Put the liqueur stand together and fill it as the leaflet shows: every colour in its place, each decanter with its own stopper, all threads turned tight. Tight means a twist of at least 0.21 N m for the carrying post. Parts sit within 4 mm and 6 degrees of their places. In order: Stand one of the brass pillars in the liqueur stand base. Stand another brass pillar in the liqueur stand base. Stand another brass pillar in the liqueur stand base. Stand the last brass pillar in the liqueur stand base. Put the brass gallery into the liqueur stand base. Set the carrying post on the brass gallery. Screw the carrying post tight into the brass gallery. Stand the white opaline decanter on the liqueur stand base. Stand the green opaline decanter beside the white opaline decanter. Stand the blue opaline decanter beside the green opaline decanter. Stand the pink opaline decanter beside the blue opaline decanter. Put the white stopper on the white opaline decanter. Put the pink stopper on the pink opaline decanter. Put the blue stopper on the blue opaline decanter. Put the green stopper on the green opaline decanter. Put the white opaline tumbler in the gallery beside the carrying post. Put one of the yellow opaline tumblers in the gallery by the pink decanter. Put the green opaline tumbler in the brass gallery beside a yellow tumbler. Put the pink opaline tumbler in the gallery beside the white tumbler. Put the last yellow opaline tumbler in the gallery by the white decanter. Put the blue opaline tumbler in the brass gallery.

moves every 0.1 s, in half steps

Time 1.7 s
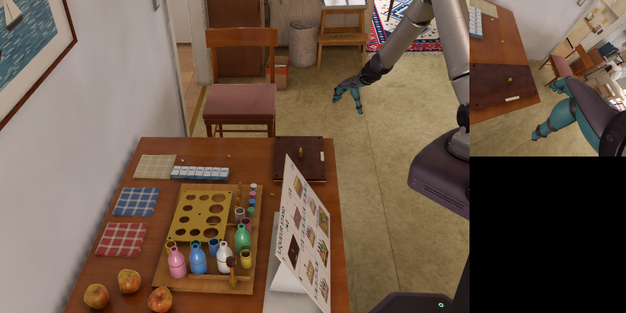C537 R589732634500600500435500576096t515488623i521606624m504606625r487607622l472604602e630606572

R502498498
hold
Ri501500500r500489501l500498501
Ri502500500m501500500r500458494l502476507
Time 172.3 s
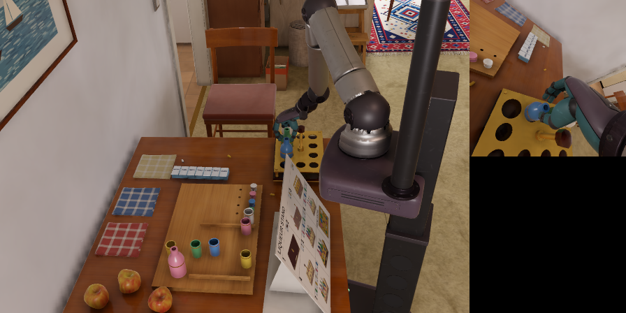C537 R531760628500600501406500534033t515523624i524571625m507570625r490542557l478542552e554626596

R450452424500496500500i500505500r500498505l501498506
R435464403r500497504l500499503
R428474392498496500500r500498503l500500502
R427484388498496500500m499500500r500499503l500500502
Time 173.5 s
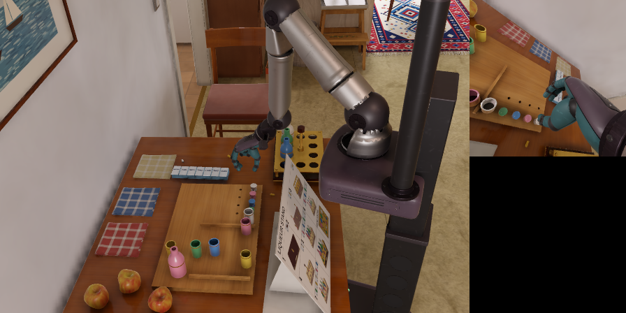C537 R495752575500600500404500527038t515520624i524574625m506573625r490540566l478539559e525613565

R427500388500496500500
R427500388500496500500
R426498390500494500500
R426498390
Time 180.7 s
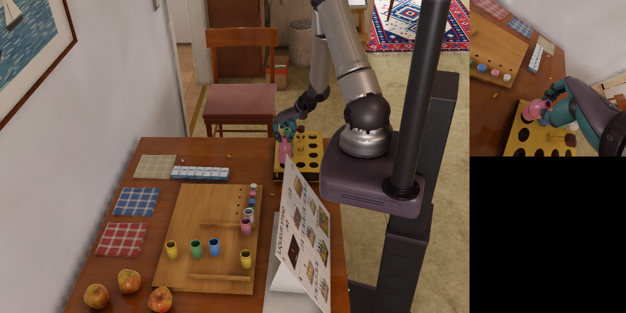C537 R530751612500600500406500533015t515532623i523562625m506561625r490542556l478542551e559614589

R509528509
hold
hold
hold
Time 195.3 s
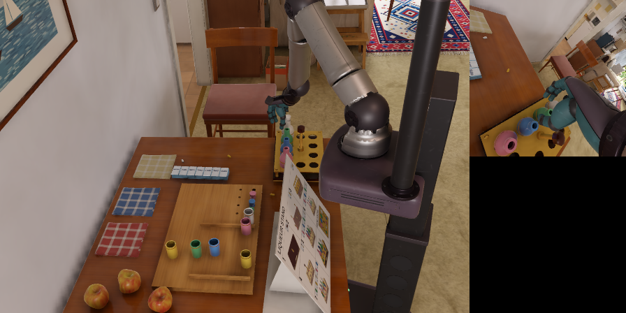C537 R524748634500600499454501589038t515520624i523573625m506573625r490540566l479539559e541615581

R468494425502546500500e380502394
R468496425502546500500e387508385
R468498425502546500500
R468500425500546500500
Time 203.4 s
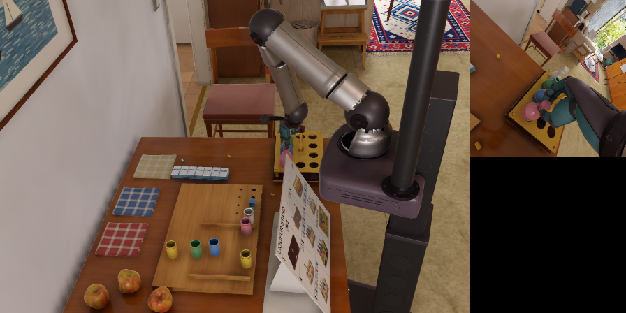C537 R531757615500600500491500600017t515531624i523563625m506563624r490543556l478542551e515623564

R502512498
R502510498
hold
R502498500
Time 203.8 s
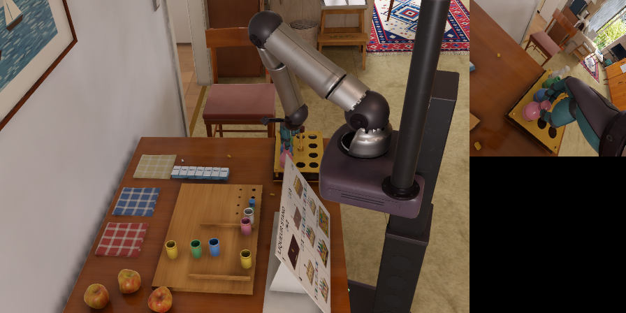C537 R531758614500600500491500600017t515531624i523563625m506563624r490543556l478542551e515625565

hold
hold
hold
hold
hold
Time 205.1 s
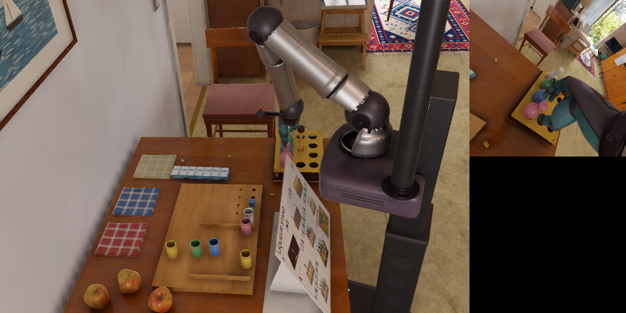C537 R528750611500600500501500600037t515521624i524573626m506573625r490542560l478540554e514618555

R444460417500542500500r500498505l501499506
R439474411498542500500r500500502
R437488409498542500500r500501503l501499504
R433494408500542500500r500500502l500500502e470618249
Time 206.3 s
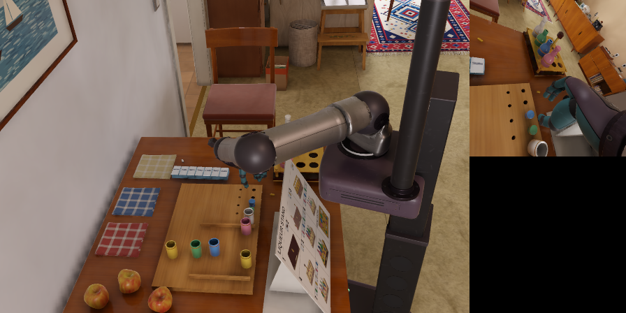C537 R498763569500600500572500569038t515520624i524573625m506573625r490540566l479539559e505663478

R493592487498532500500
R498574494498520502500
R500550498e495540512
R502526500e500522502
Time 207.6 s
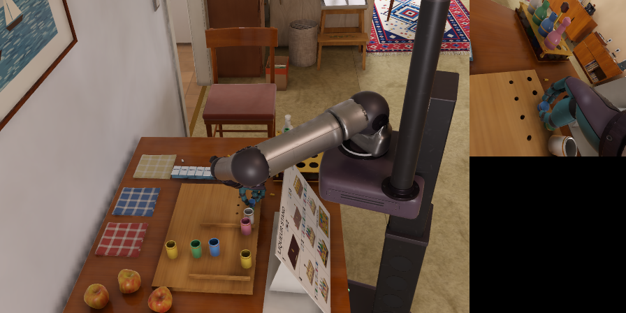C537 R497784568500600500582500558022t515528624i524565626m506566625r490540566l479539559e502678484

R502516500t501509498i499496499m500496499r500500497l500500497
Rt501512497i499493498m500493498l501500497
Rm500495499r500500497
Rr500500497l501501498
Rl501501498
Rr500500497l500500498
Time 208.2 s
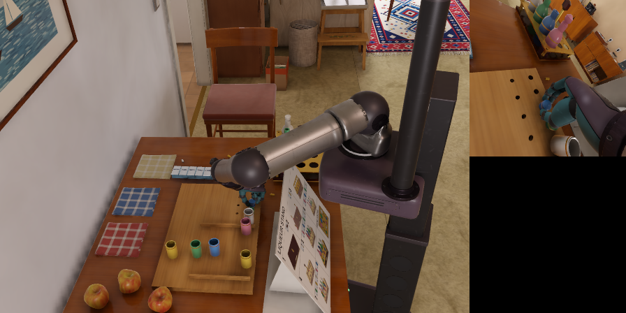C537 R497786568500600500582500558018t515531623i523564625m506564624r490540561l479540555e502680484

Rr500501497l500500498
R504496502
R504474502r500501498l500501498
R504448502500496500500
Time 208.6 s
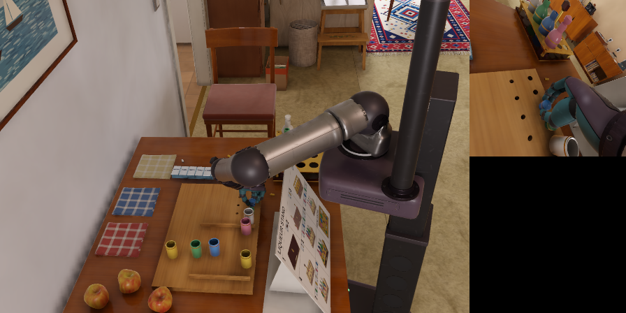C537 R497785568500600500582500558018t515531623i523564625m506564624r490541558l479540553e501679484

R504418506500482500500e512446469
R505402512500468500500r500501499l500501499
R508396525502458500500
R513398539502454500500
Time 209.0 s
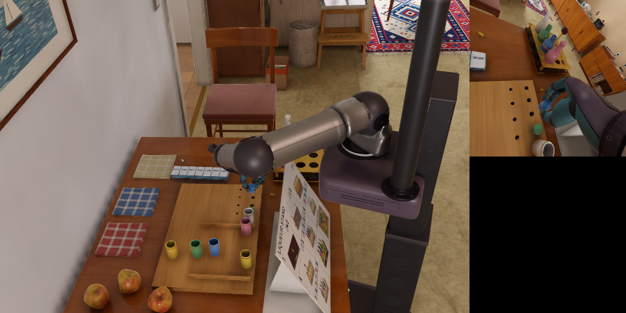C537 R498767570500600500569500572018t515531623i523564625m506564624r490542557l478542551e504668479

R518408556500454500500m500497499r499501499
R525418570500454500500
R530434583500454500500
R535448589502454500500
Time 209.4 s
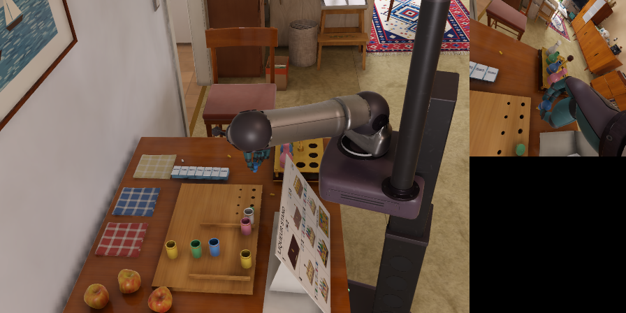C537 R502753582500600499546501589018t515531623i523564625m506564624r490542556l478542551e503652484

R543464596502454500500
R546476598502454500500
R553486596502454500500
R555492595502454500500
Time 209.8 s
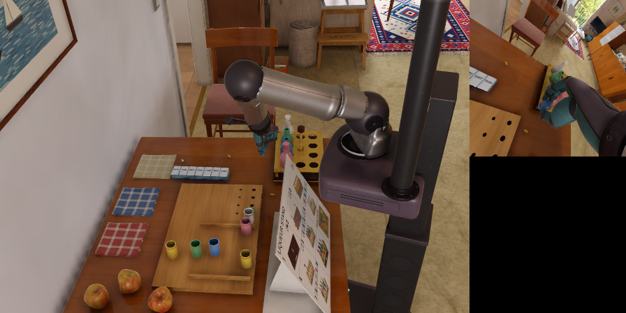C537 R508750597500600500524500597018t515531623i523564625m506564624r490542556l478542551e500633510

R557496591502454500500
R557496591500456500500
R559498589500454502500e596446704
R563500587500454502500e608464685
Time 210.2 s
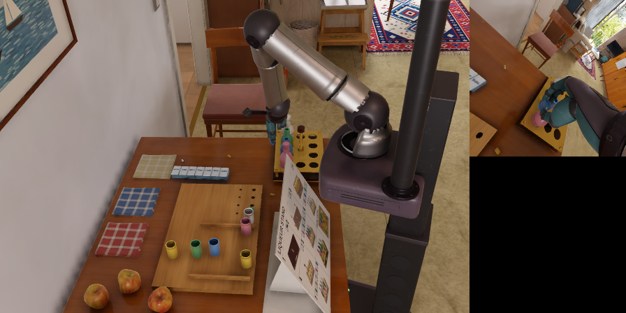C537 R520749615501600500493500600018t515531623i523564625m506564624r490542556l478542551e512618550

R566504579500456502500
R566506573500460502500
R556514559500466502500
R543520543500476502500
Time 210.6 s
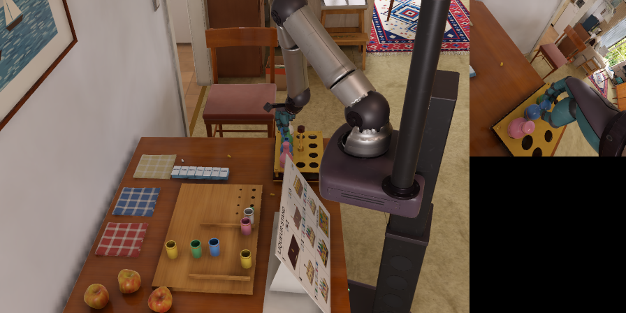C537 R530751628500600500469500595018t515531623i523564625m506564624r490542556l478542551e531616575

R524518522500486502500
R513510509
hold
hold
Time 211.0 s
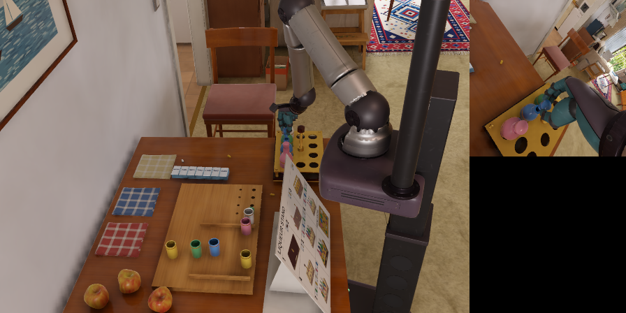C537 R532753630500600500465500594018t515531623i523564625m506564624r490542556l478542551e536617581

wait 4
R500500498
hold
hold
R502498498
hold
hold
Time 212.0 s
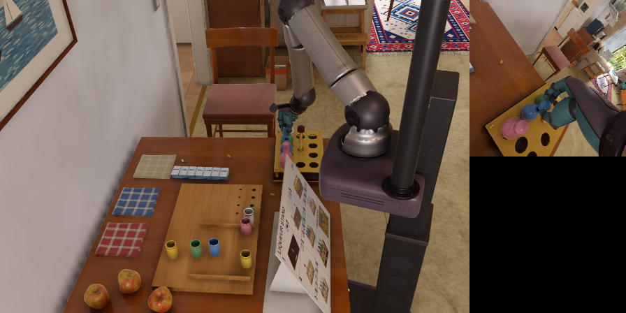C537 R532753630500600500465500594018t515531623i523564625m506564624r490542556l478542551e536618581

R502500496
R502504494
R502506494
R502508494
R502508496
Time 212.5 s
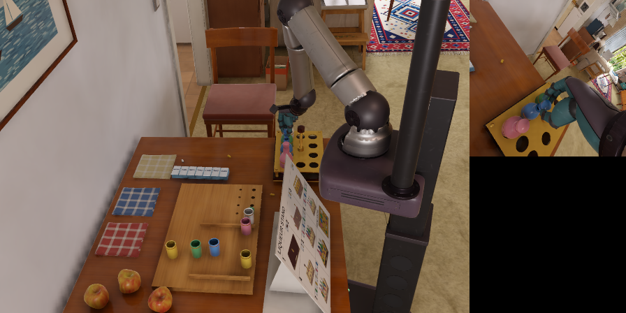C537 R532754629500600500466500594018t515531623i523564625m506564624r490542556l478542551e535618581

R502510498
R502510500
R502510500
R500510498
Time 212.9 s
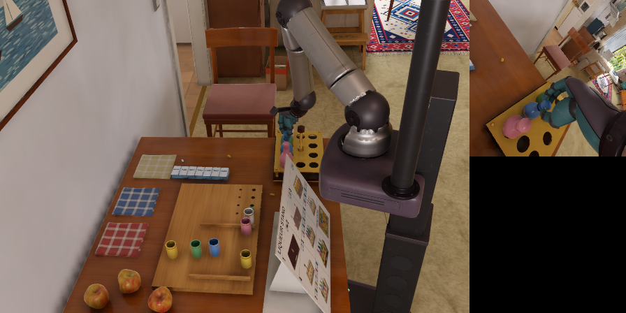C537 R532756629500600500465500594018t515531623i523564625m506564624r490542556l478542551e535620582

R500510498
R500512498
R502512498
R502508498
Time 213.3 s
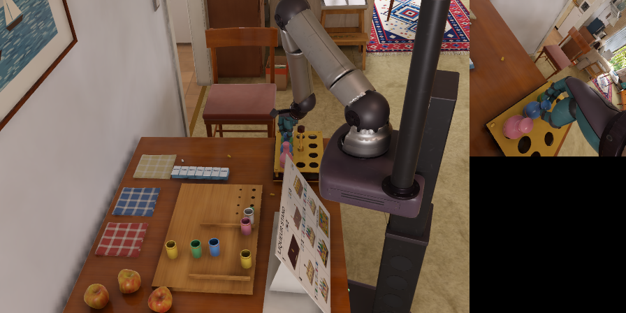C537 R532758629500600500466500594018t515531623i523564625m506564624r490542556l478542551e534622583

R502498498
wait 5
Ri500496500m500496499
Rt501503500i500498500m500498500
R502496500t500499500i500500499m500501500
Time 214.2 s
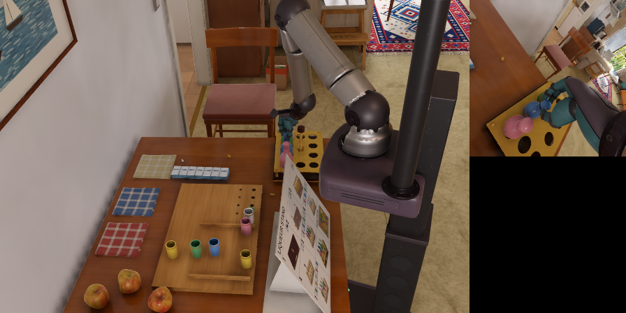C537 R532758629500600500465500594018t515531623i524564625m506564624r490542556l478542551e534622583

R502494498t500498500i500502500m500503500
R500488498500502500500t500496500i500505500m500505500
R497470490500508500500t500492500i500508500m500507500r500499502l500499502
R490452477500514500500i500506500r501497503l501498503
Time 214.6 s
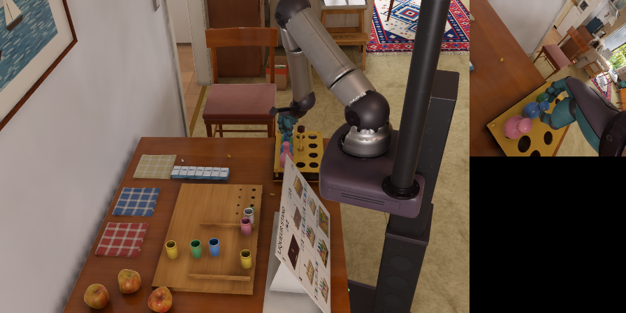C537 R532755628500600500468500595030t515525624i524571625m506570625r490542557l478541552e534620582

R478444450500526500500t500494501m500504501r500498506l501498506
R464448423500536500500r500499504l500500504
R452462402500544500500r500500503l500500503
R448474394500546500500t500499500i500501500r500500502l500500502
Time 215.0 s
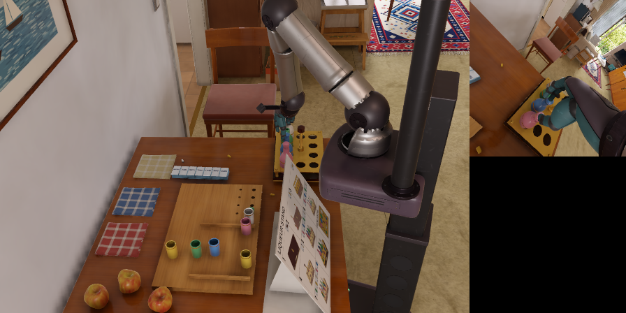C537 R525747615499600500489500599037t515521625i524572625m506573626r490540562l478540557e524613564

R452484396500544498500r500500502
R456490402500540498500r500500502
R457494410500538498500r500500502l500500501
R457498412500536500500r500500502
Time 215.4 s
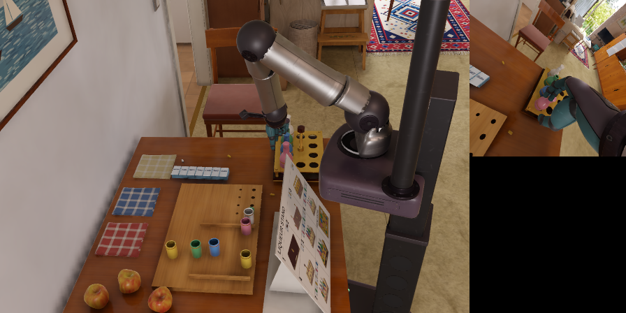C537 R518745599500600500514500599038t515520624i524573625m506573626r490540565l478540559e508617530

R455500414500536500500e463612260
R451504408500538502500l501499501e491628265
R450508402500542500500e519636283
R448518396500546500500e536630320
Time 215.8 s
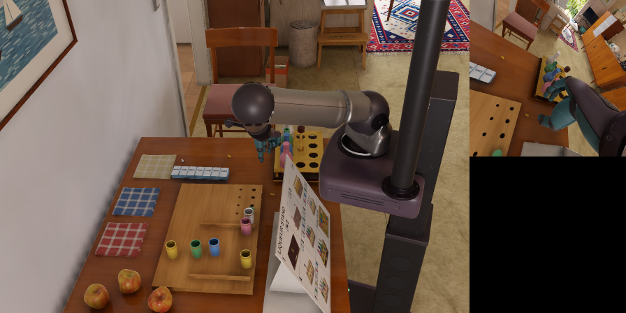C537 R509746582499600500537501593038t515520624i524573625m506573626r490540566l479539560e505638490

R450532396500546498500
R453550404500546498500
R459566412498546498500
R466584425498546500500
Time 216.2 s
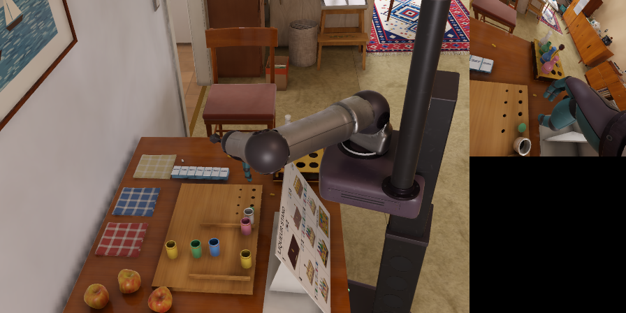C537 R500755565500600501561500579038t515520624i524573625m506573626r490540566l479539560e511657470

R473596440498546500500
R481600458498544500500
R490596475498538500500e478572528
R497580488498526500500e482562527
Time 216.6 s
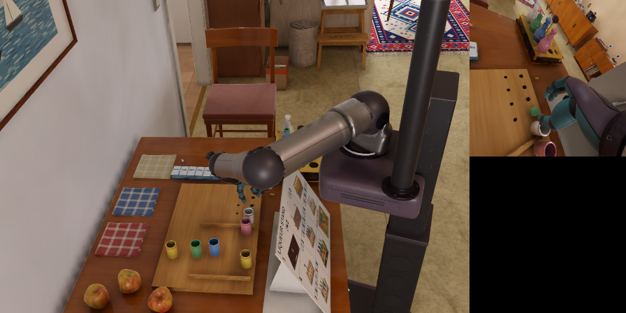C537 R497770558500600501578499563038t515520624i524573625m506573626r490540566l479539560e509670471

R498564494498514500500
R500538496
hold
R502504500
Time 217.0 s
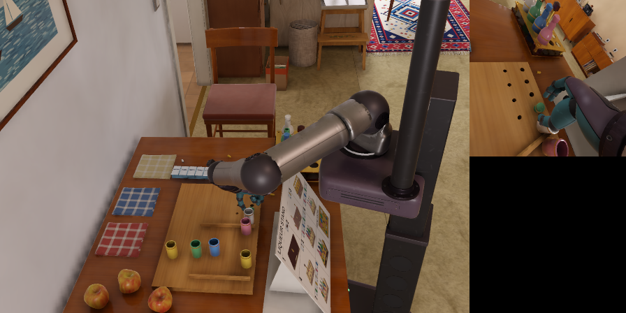C537 R496779557500600500582500558038t515520624i524573625m506573626r490540566l479539560e508676474

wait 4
R502498502
R502498504
hold
hold
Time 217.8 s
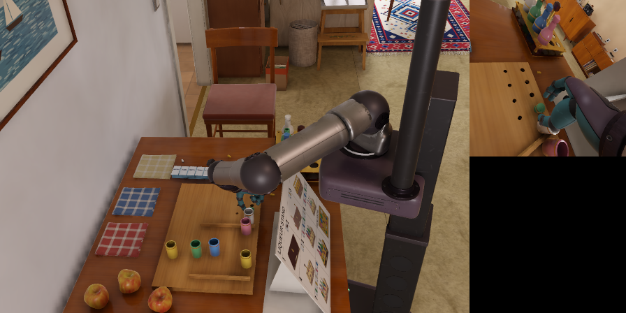C537 R496779557500600500582500558038t515520624i524573625m506573626r490540566l479539560e507676474

hold
R504520500t500505500i500496501m500495500
R504538500t500512500i500489501m500489500
R504544500t500511500i500489500m500492500
R502530502t500504499i500498499m500497499l500500499
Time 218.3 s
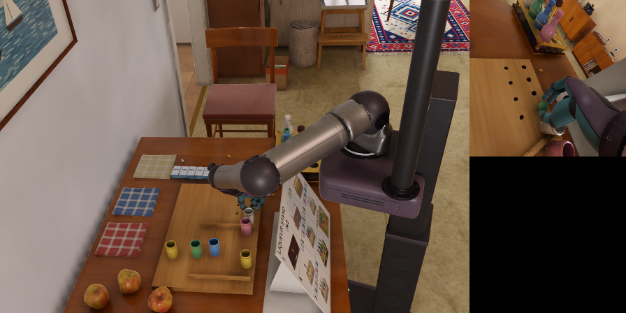C537 R496784557500600500582500558021t515529624i524565626m506565626r490540566l479539560e507679475

R502516502t501508498i499497498m500495498r500500498l500500498
Rt501511497i499496499m500494498r500500497l501500497
Rt501509498m500495499r500500497
Rt501510498m500495499r500500497l501501497
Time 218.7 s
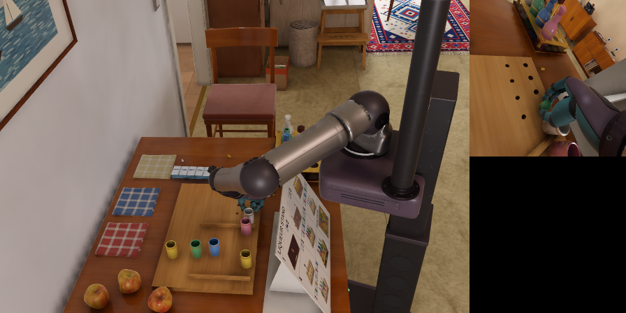C537 R496786557500600500582500558018t515531624i523563625m506563625r490540563l479539557e507681476

Rr500500497
Rt501510497m500495498r500500497l500500498
Rr500500497l500500498
R502498500
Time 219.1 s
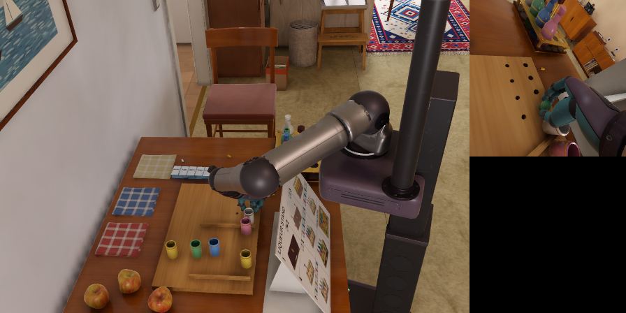C537 R496786557500600500582500558017t515531624i523563625m506563625r490540560l479540554e507681476

R502476500r500501497l500501498
R502450502
R501416510t500508498m500496499l500501498e505450484
R502396522r500501499
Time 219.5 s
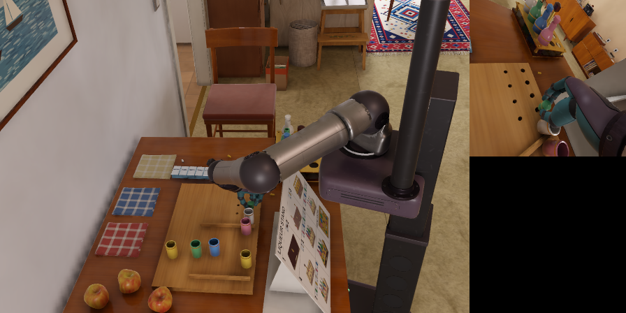C537 R496779558500600500581500558017t515531624i524563625m506563625r490540557l479540552e507676475

R503388542l500501499
R503392564500498500500r499501499
R507406589
R510422605502496500500t500509498m500495498r499502499
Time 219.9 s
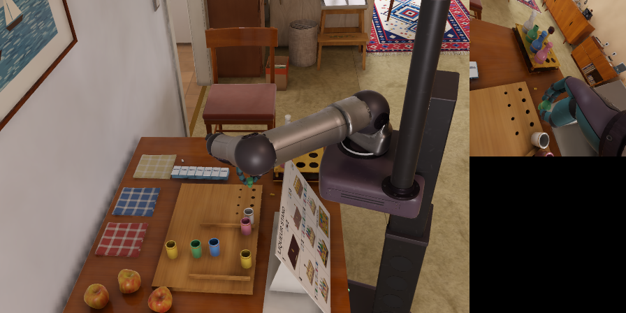C537 R497758570500600500581500559018t515531624i524563625m506563625r490541556l478541551e505665478

R515440618e462480571
R518454622e462490579
R528468625500496500500e461498591
R534476627
